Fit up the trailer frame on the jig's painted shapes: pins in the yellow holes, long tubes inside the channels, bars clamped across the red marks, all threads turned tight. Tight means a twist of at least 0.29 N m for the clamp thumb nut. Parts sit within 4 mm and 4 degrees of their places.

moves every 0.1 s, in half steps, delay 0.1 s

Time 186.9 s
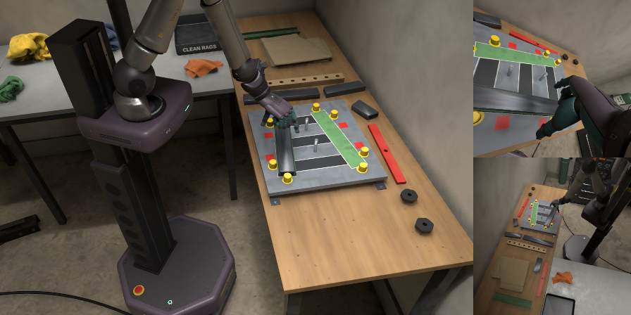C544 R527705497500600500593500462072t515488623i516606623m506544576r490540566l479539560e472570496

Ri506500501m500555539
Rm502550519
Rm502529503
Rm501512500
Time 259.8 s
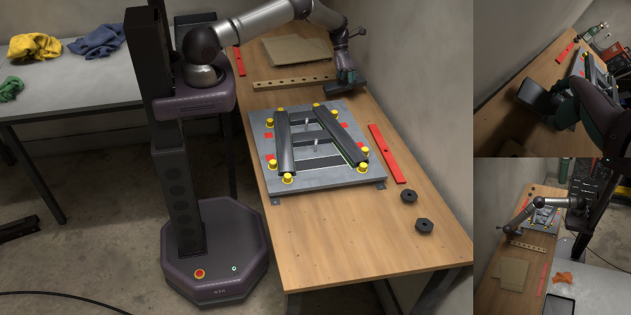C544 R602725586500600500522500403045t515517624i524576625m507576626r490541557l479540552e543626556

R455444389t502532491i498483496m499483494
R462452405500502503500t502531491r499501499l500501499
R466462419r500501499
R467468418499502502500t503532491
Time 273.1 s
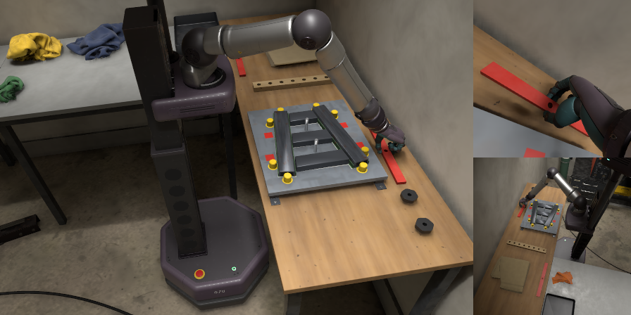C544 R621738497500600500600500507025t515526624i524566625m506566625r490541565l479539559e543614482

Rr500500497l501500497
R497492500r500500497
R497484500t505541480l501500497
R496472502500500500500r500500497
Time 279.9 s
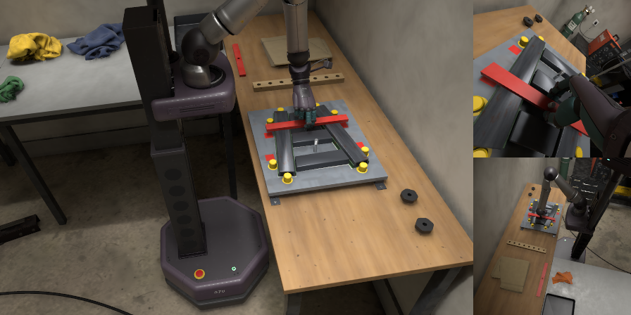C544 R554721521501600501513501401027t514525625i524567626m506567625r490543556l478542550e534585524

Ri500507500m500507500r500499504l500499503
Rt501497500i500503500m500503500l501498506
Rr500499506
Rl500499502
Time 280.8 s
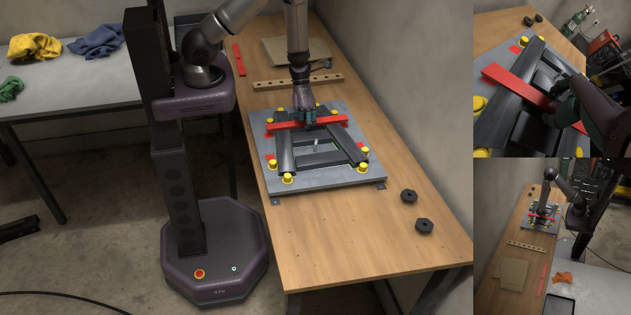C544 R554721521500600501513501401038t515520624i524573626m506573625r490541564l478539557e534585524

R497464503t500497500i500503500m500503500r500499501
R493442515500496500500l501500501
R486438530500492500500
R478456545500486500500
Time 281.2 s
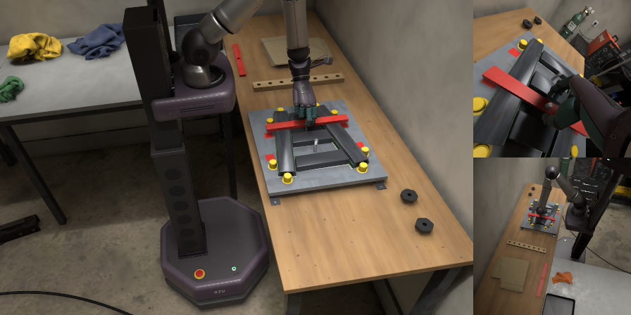C544 R553716522501600501513501401042t515518624i524575626m506575625r490540566l478539559e530581523

R471482562500480500500
R465500583500474500500
R458508600500470500500
R452512614500466500500
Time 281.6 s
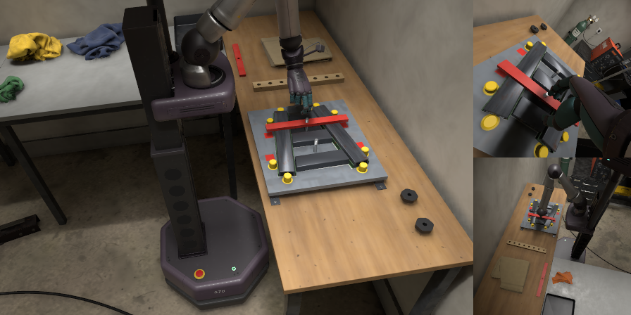C544 R549710532501600501524500403044t515517624i524576626m506576625r490540566l479539559e526577527

R447516620500464500500
R447516623500462500500
R446518624500462500500
R447516623500462500500
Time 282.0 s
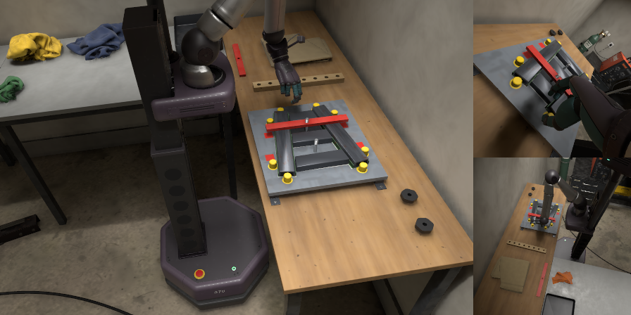C544 R541713553500600500544500410044t515517624i524576626m506576625r490540566l479539559e526581540

R447518623500462500500
R447518623502462501500
R447518623502462501500
R447516623502462501500
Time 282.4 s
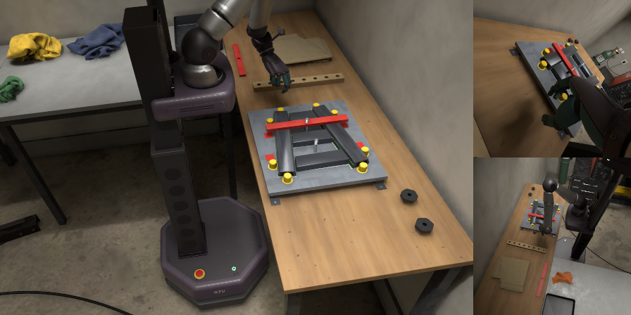C544 R532716574500600500563500422044t515517624i524576626m506576625r490540566l479539559e525587555

R447516623500462500500
R447516623500462500500
R447516623501462498500
R447516623503462500500
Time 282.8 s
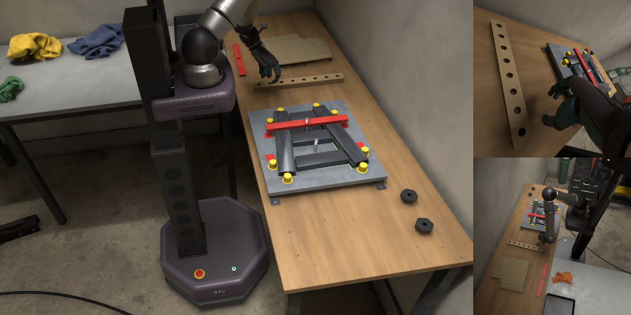C544 R523719596500600499579500439044t515517624i524576626m506576625r490540566l479539559e520594568

R445516621503464500500
R447516623500464500500
R447516623500462500500
R447516623500462500500
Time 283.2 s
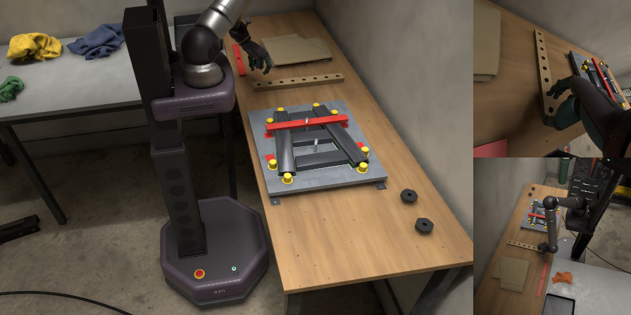C544 R513722618500600500591500458044t515517624i524576626m506576625r490540566l479539559e514602579

R447516623503462500500
R447516623503462500500
R447516623503462500500
R447516623500462500500
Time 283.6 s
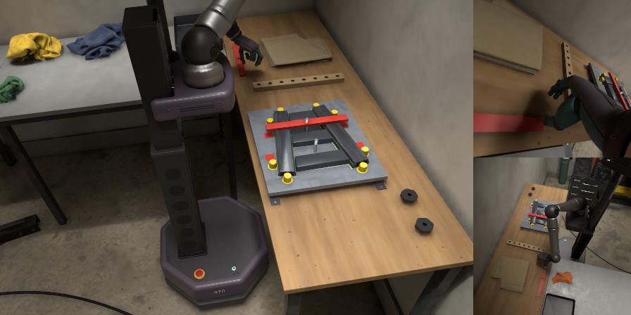C544 R505726640500600500598500480044t515517624i524576626m506576625r490540566l479539559e506611588

R448516618500464500500
R452516611501466498500
R460512594503470500500
R471508569503478500500
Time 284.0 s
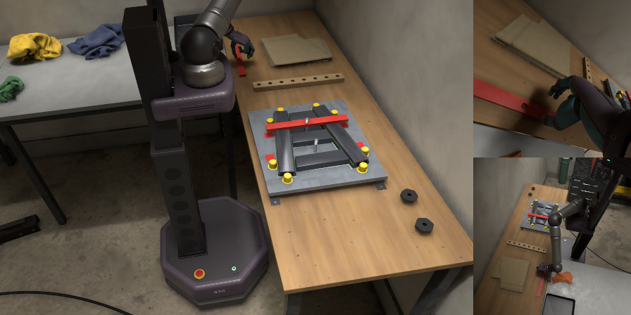C544 R496729661500600499600500501044t515517624i524576626m506576625r490540566l479539559e497621596

R482504543503486500500
hold
R496500505
hold
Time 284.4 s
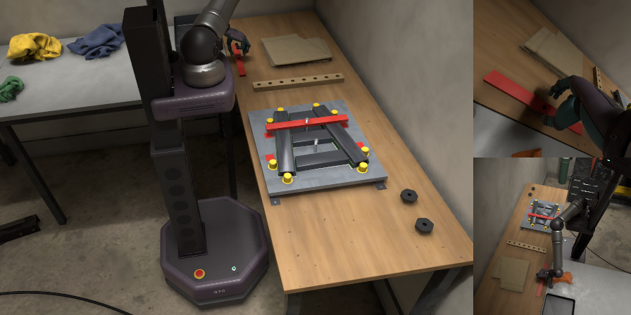C544 R492730670500600500599500512044t515517624i524576626m506576625r490540566l479539559e493626599

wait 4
R500496497
hold
hold
hold
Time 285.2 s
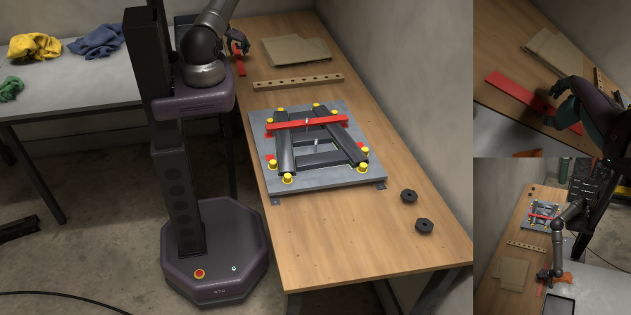C544 R492730671500600500599500512044t515517624i524576626m506576625r490540566l479539559e493626599

R501506496
R501514493
R502528491
R501536493
R501536496
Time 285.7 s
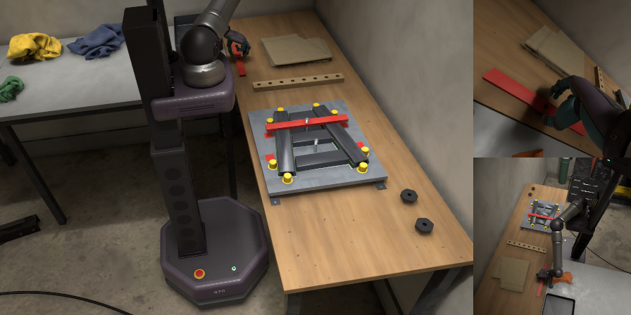C544 R492733670500600500599500512044t515517624i524576626m506576625r490540566l479539559e493627599

R501530496
R500516497500500500500
hold
hold
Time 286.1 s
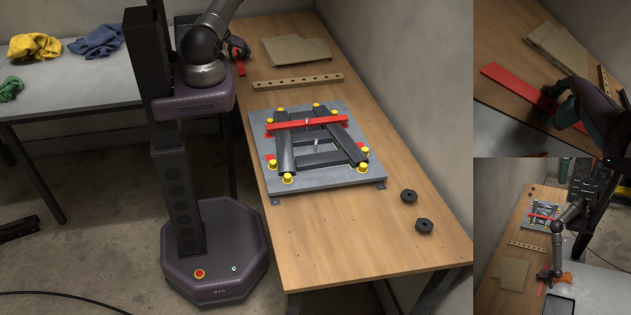C544 R492738670500600500599500512044t515517624i523576626m506576625r490540566l479539559e492631599

Rt500507500i500493500m500494500
Rt500513500i500487500m500488500
Rm500488500
Rt500505500i500496499m500495500
R498502496t501515495i499493497m500495497r500501499l500500499
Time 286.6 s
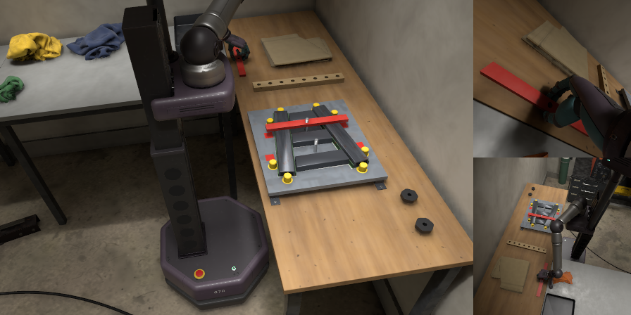C544 R492738670500600500599500512027t515525625i524567626m506567626r490540566l479539559e492631600

Rt503531487i498485494m500488493r500500497l500500497
R498500496t505541480i497479492m499482490
R500492497t505539481r500500497
R500484497t505540481i497477492m499480491r500500497l501501498
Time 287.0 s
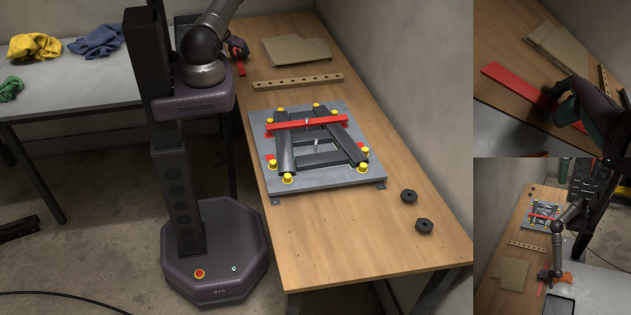C544 R492738670500600500599500512024t515528624i523567625m506567624r490540563l479539557e492631600

R502472494l501501498
R505460488500504500500r500500497l501501498e504466493
R515452460500510500500r500500497l500500498
R526446428500518500500
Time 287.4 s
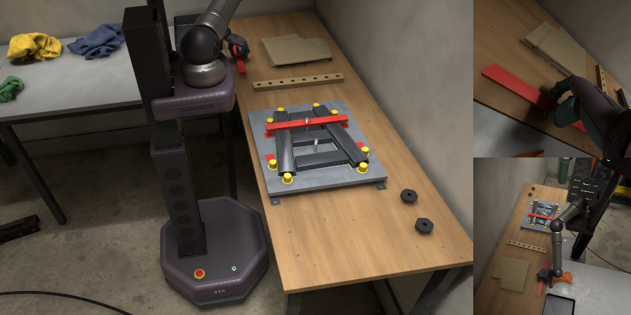C544 R492735668500600500599500511024t515528624i523567625m506567624r490540560l479540554e493628599

R538452396500526500500r500501497l500500498
R543460380500530500500
R545470371500532500500
R545474368498532499500r499501499l500501499
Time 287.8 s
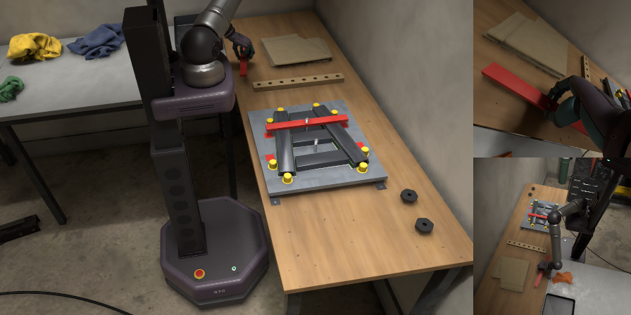C544 R499728651500600500600500496024t515528624i523567625m506567624r490541557l479540552e500616594

R545474368498534499500
R545476368498534499500
R545474368500534500500r500502499l500501499
R546474367500534500500
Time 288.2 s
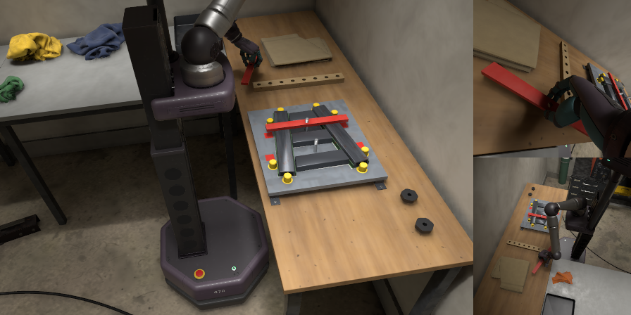C544 R507724629500600500597500477024t515528624i523567625m506567624r490542556l478541552e508606585

R546474367499532502500
R546476367497532500500
R545476368498532499500
R545474368498534499500
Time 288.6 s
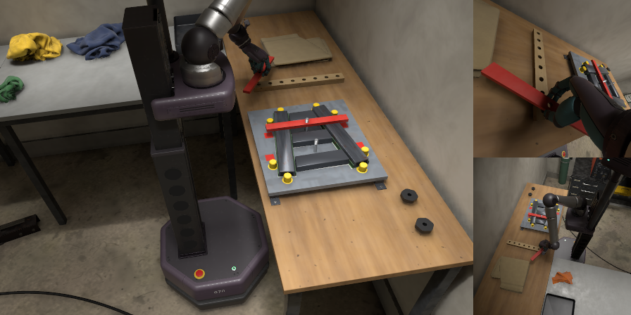C544 R516721606500600500591500458024t515528624i523567625m506567624r490543556l478542551e516598575

R545474368500534500500e522454433
R545474368500534500500e519458430
R545474368500532500500e516460428
R545474368500532500500e515460423
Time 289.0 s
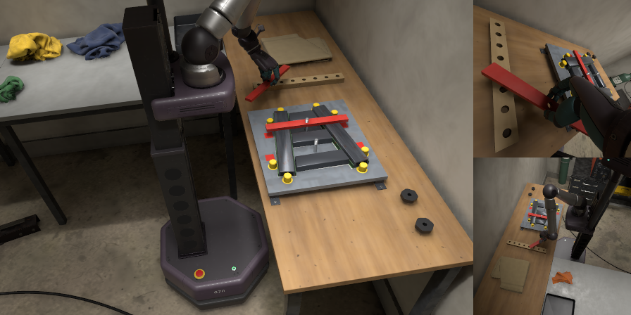C544 R524718584500600500580500441024t515528624i523567625m506567624r490543556l478542551e520590563

R546474367499532502500e511462421
R545474368499534502500
R545474368500534500500
R545474368498534499500
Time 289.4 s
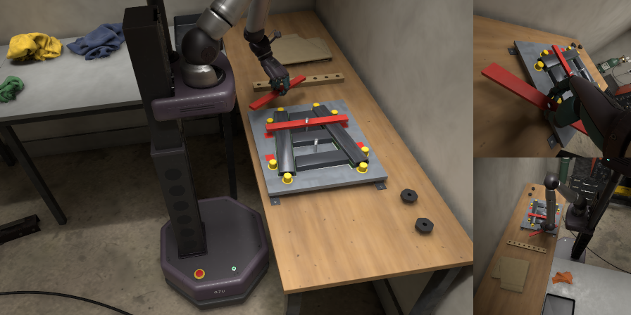C544 R532714561499600500567501426024t515528624i523567625m506567624r490543556l478542551e523583549

R544476367498532499500
R544476370498532499500
R540476377500530500500
R537478387500528500500
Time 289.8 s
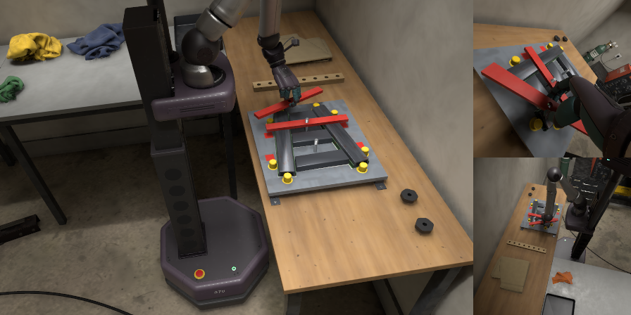C544 R540711539500600500551500414024t515528624i523567625m506567624r490543556l478542551e523577535

R531484404500524500500
R530488418498520499500
R526492428498518499500
R524494431498518499500
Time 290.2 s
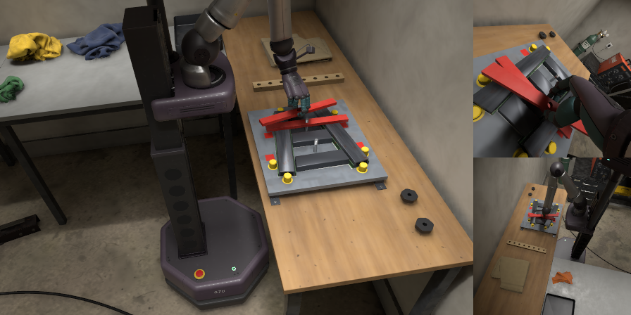C544 R546709522500600500539500408024t515528624i523567625m506567624r490543556l478542551e522574525

R521494431500516500500
R521496431500516500500
R524498431500516500500
R522500430500518500500
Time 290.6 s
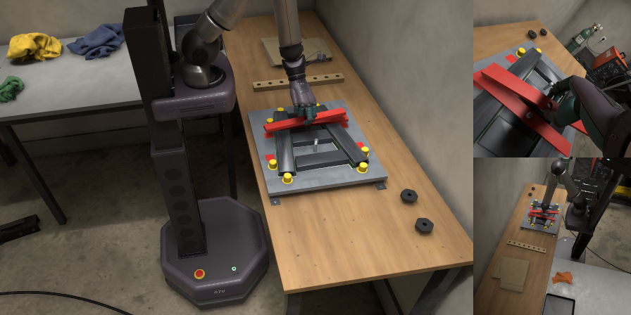C544 R551709511500600500529500404024t515528624i523567625m506567624r490543556l478542551e523573519

R526506422500520500500
R527510418498520499500
R523510428498518499500
R517506446500514497500
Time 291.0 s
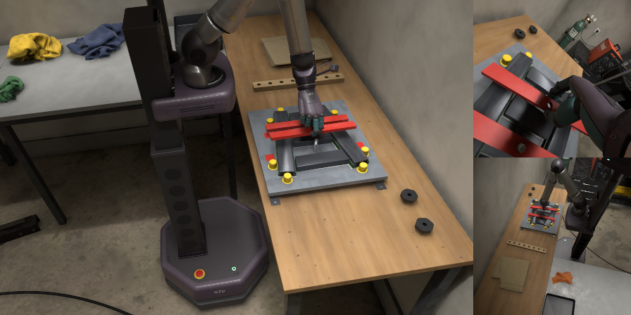C544 R556711497499600500518500402024t515528624i523567625m506567624r490543556l478542551e525575513

R509500471
R503496487
R500494497500500500500
hold
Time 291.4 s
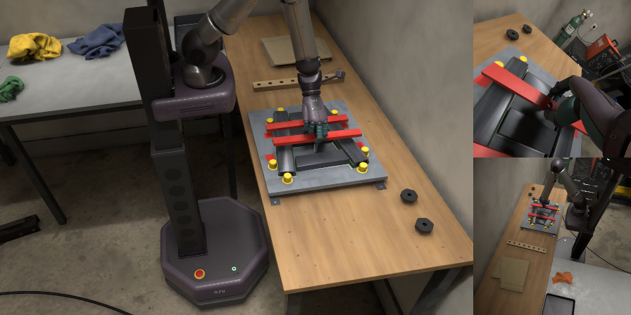C544 R558713492500600500513500401024t515528624i523567625m506567624r490543556l478542551e526577510

hold
hold
R497496500500500497500
R496498502501500496500
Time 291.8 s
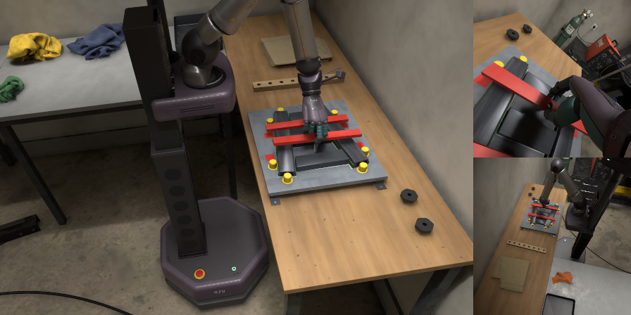C544 R557713492500600500513500401024t515528624i523567625m506567624r490543556l478542551e526577510

R494500500501500496500
R494500500
R497504500
R498506499
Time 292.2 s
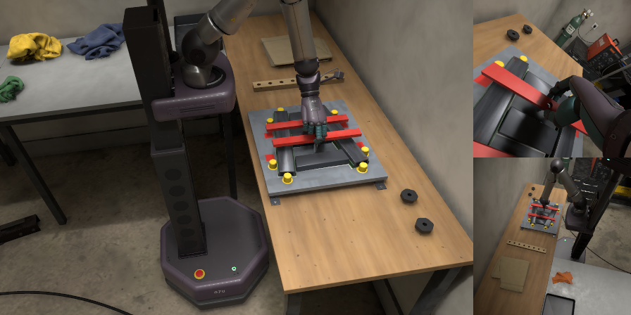C544 R557713493502600500513500401024t515528624i523567625m506567624r490543556l478542551e527577510

R498508499
R498508499
R497508500t504540480m499481492
R498508499
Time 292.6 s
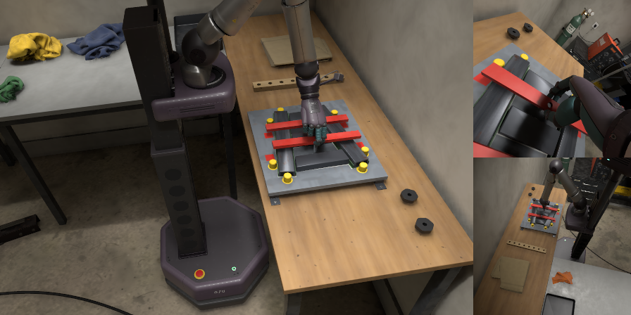C544 R557716493502600500513500401024t515528624i523567625m506567624r490543556l478542551e528579510

R498508499
R498508499
R497508500
R497508500
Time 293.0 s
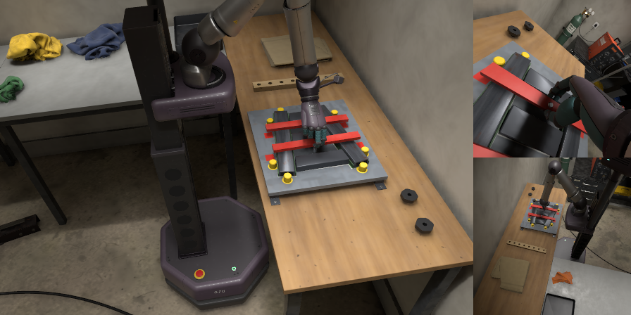C544 R557718493502600500513500401024t514528624i523567625m505567625r490543556l478542551e530581511

R497510500
R498508499t505539481i498478492
hold
hold
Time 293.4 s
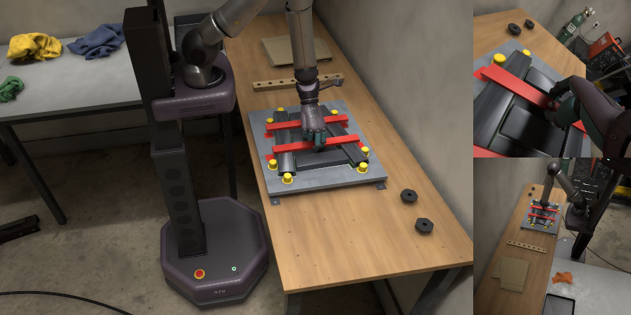C544 R557721493502600500513500401024t514528624i524567625m505567625r490543556l478542551e532583511

hold
R497500500t502523492i498488496m501489496
Rt500502500i500499500m500499500
Rt500498500i500502500m500502500
Rt500496500i500504500m499504500
Rt500492500i500507500m500507500r500499502l500499501
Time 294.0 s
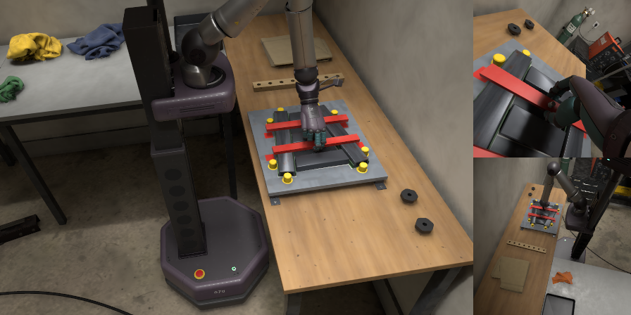C544 R557721493502600500513500401028t514526624i524569626m505569625r490543556l478542551e533583511

Rt501493500i500506500m500507500r500498504l500499503
Rt501496500i500502500m501502500r500497505l500499504
Rt501500500m501499500r500499506l501498506
hold
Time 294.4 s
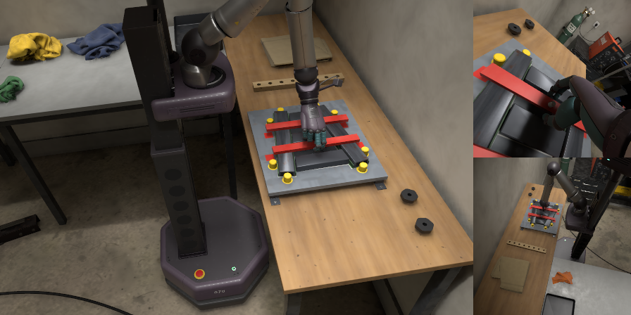C544 R557721493502600500513500401040t514519624i524574626m505575625r490541560l478541554e533583511

R498498499r500500504l500500503
Rl500500502
Rr500500502
R498492499
R498482499r500500501
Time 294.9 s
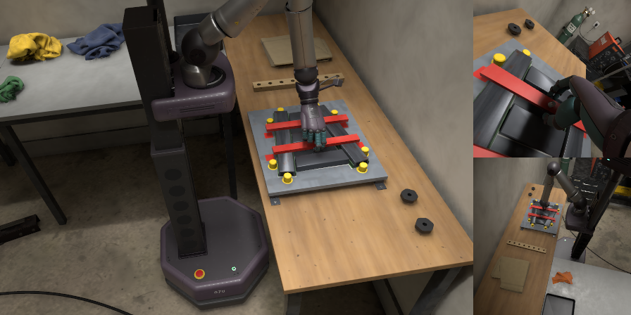C544 R557721493502600500513500401038t515520624i524573626m506573625r490540565l478540559e533583511

R502464494500498500500t500489500i500511500m500511500l501499501
R513442487500494500500t500488500i500512500m500512500
R533436473500484500500
R558454452500472500500
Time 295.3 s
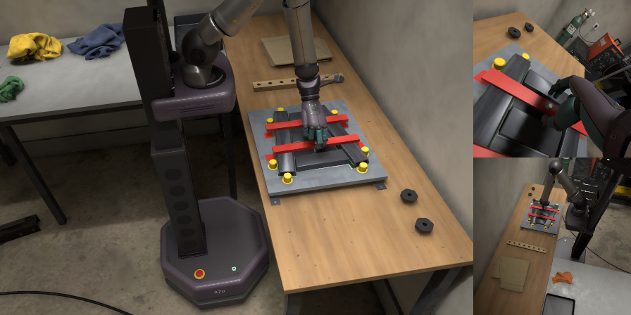C544 R558716492502600500515500401054t515513624i524581626m506582625r490540566l479539560e529579510

R581480435500462500500
R594500425500456500500
R600510422500454500500
R600514422500452500500
